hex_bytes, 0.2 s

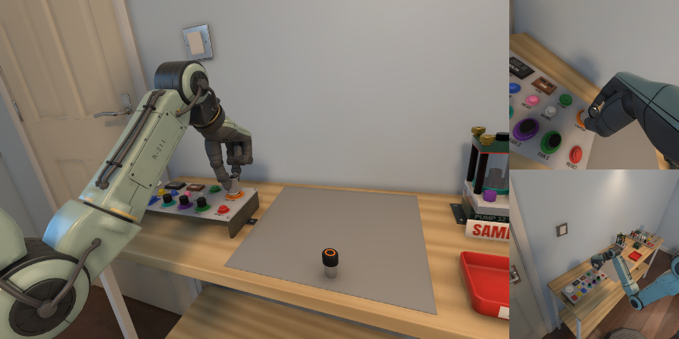R -84 241 597, 2 100 1, 42 -2 91, 11, tips 21 35 148, 21 77 150, 8 54 76, -13 52 67. Camera 333, -4 35 93, 99 12 0

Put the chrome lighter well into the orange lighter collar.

7FD7FC832800800800FFF800800800800800800800800800800800800
